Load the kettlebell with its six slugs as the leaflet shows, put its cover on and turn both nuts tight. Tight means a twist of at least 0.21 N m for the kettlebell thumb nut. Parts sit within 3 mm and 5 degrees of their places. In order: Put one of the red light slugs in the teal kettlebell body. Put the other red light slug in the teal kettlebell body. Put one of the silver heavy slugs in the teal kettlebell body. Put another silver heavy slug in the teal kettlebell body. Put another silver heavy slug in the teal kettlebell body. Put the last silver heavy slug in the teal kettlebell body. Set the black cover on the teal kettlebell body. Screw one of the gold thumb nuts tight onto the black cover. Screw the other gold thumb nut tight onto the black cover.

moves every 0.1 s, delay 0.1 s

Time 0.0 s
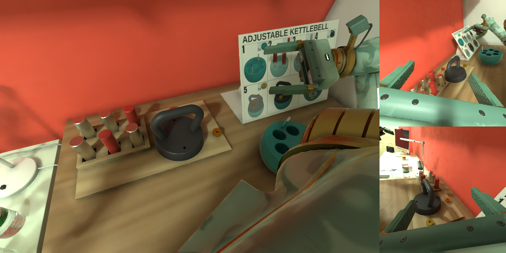C551 R551553343403519512505466594110e606588280 L437537266554513584574540446110e393556154 E457551

hold
Re505495497
Re512488491
Re515483489
Re516480488
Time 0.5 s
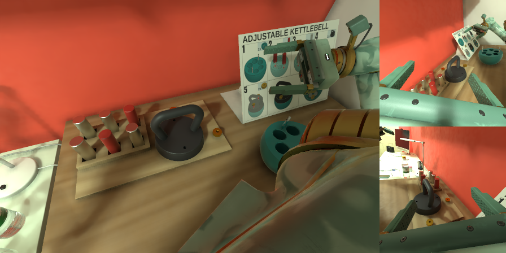C551 R551553343403519512505466594110e610583277 L437537266554513583574540446110e393556154 E457551

R501499498e514482488 L500499499500500500460
R502498492e507491487 L499499499499500500460
R504497483500501500500 L498499499499499501460
R507496472500502500500 L497498499498498501479
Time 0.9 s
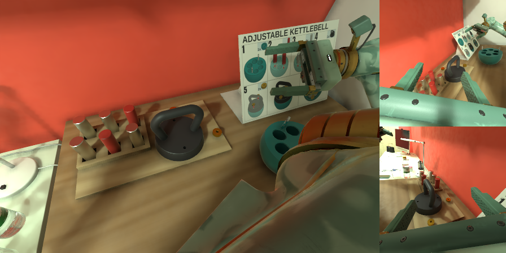C551 R551553340403519512505466594110e614579271 L436537266553514584574540446068e393555154 E457551

R509495463500502500500 L496498498497497502500
R510494459500501500500 L495498497497497502500
R510494459501501500500 L494497498497498502500
R510494459501501500500 L494497498497498501500
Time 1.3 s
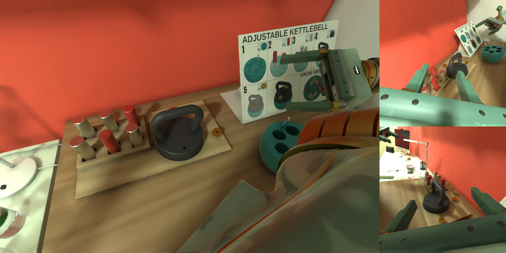C551 R556551323403519516508465593110e610581255 L434536265550519585575540447056e393551152 E457551

R509494459500501500500 L495498498497497501500
R510493459500501500500 L495498498497497502500
R510493459500501500500 L495498498497498502500
R510494459500501500500 L495498498497498502500
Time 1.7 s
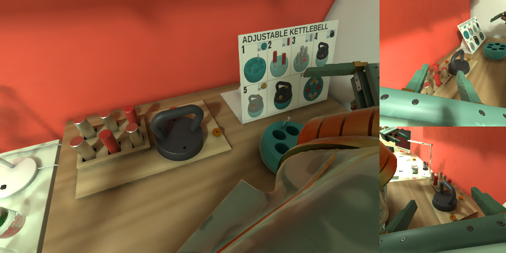C551 R560548304404520520512465593110e603580238 L432535264546525586576539448056e393547151 E457551

R509495462500501500500 L495498498497497502500
R507496472 L496498499
R504497483 L498499499499499500500
R502498492
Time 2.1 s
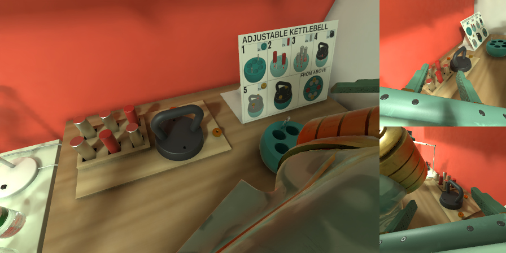C551 R563546293404520521513465593110e596579227 L430534264543527586577539449056e393545150 E457551

hold
hold
hold
B500500499
B498498492
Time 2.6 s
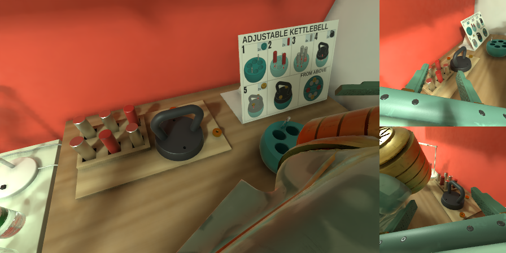C551 R563546293404520520512465593110e596579227 L430535264543527586577538449056e393545150 E457551

B494495482
B490492470
B487489459
L501499500 B484486450
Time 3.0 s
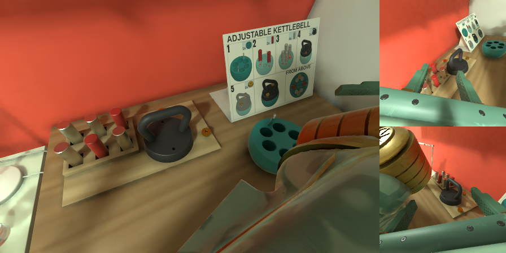C551 R563546293404520520512465593110e596579227 L430535264543527586577538449056e393545150 E457551

B480484441
B478483434
B476482428
B475480424
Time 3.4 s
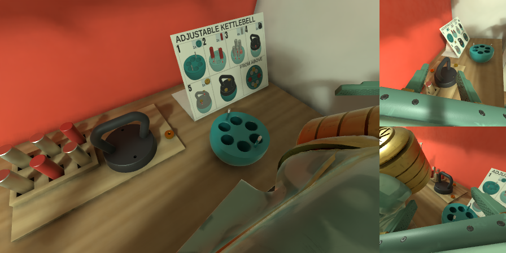C551 R563546293404520520512465593110e596579227 L430534264543527586577538449056e393545150 E457551

B474480422
B474480422
B475480424
B476481427
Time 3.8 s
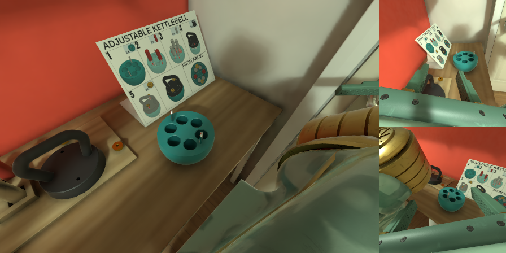C551 R563546293404520520512465593110e596579227 L430534264543527586577538449056e393545150 E457551

B478483433
B480484440
B483486448
B486488457
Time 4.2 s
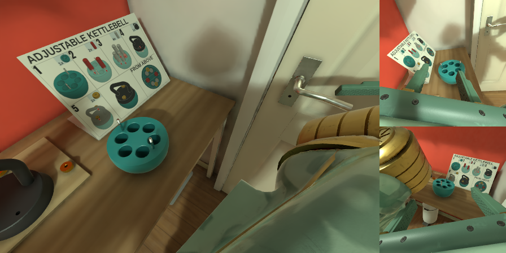C551 R563546293404520520512465593110e596579227 L430534264543527586577538449056e393545150 E457551

B489491468
B493495480
B497498491
hold
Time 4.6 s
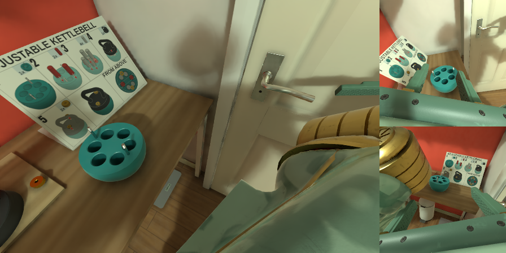C551 R563546293404520520512465593110e596579227 L430534264543527586577538449056e393545150 E457551

hold
hold
hold
R500500500
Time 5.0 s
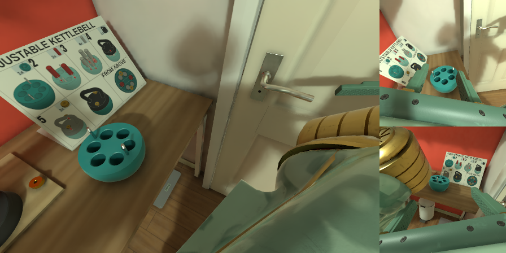C551 R563546293404520520512465593110e596579227 L430534264543527586577538449056e393545150 E457551

hold
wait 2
E506498
E525492
E556483
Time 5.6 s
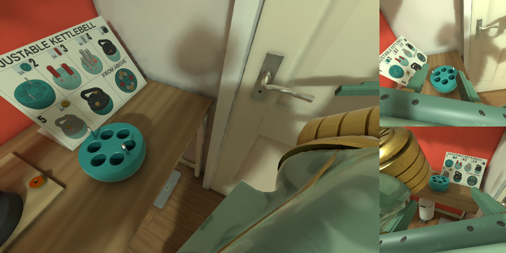C551 R564546292404520521513465593110e596579226 L431534265544527586577538448056e392545152 E458550

E590473
E619465
E638459
E645457
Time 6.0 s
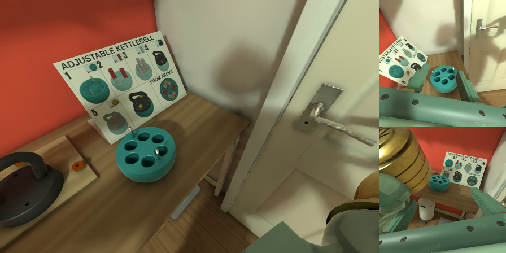C543 R584549256424520562554465577110e583581182 L453537292578527557545538419056e367548208 E485542

E640458
E621463
E593472
E557483
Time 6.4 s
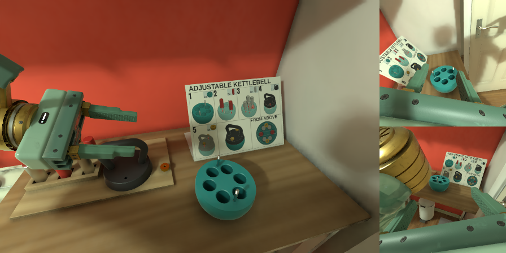C534 R586552212464520591584465541110e550585148 L489540306595527512500538408056e373551274 E514534

hold
hold
hold
hold
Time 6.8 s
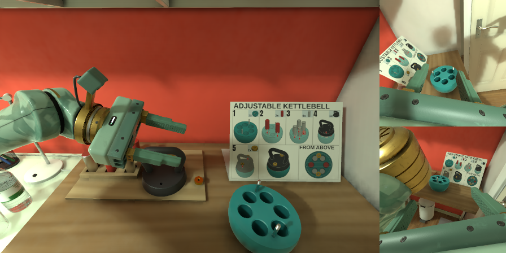C531 R583553200477520595589465529110e538585141 L500541307596527498487538409056e381552292 E522531

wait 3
L500499501
L500498503502499499500
L501497507505498498500
L501495511507497498500
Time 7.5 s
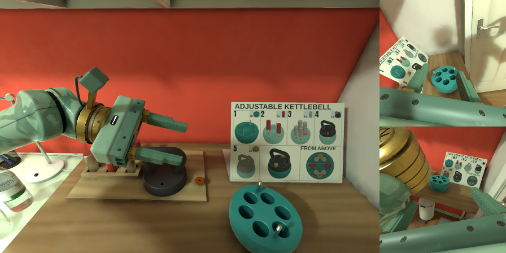C531 R583553199477520595589465529110e537585141 L500540309597526500489542410056e381552292 E522531

L502493516510497497500e501500502
L502491520513496496500e501499502
L501489522515495495500e500499501
L501487525517494495500e501500502
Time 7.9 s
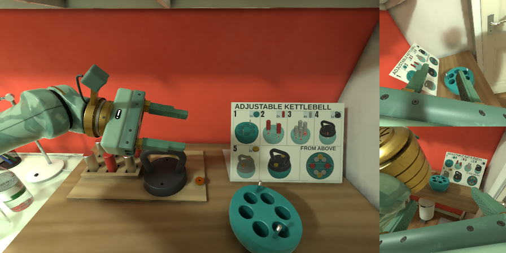C531 R583553199477520595589465529110e537585141 L501537317598519510497558418056e382552293 E522531

L500484528521493495500e502500503
L499482529524492495500e502500503
L498479529526492495500e502499503
L497477528528492495500e504499504
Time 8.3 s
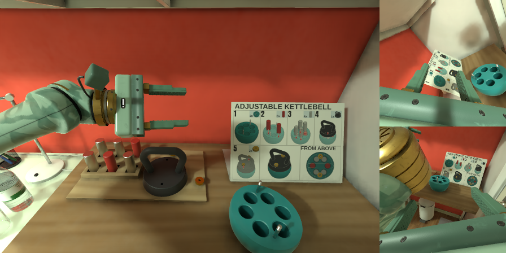C531 R583553199477520595589465529110e537585141 L501529329597506525510582444056e383552295 E522531

L496475528531492495500e503499504
L496474525534492496500e502499504
L495473522536491497500e503498504
L495473518538491498500e504499505
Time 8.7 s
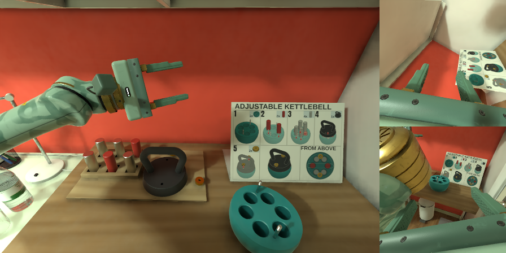C531 R583553199477520595589465529110e537585141 L499518340593485534519598492056e385551297 E522531

L496474513540492500500
L497476509542492502500
L499479504543493503500
L501485499544494505500e505497506
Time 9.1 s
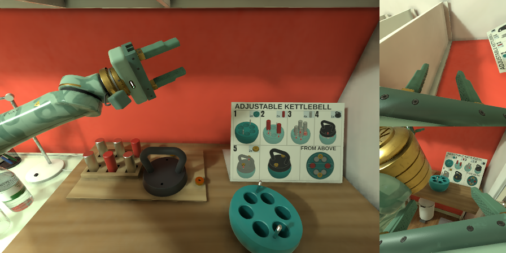C531 R583553199477520595589465529110e537585141 L498507344589464527513579560056e387550299 E522531

L503491495545494506500e507499507
L506499493546495508500e506498507
L508505491547496511500e506496507
L510514491547497513500e505495506
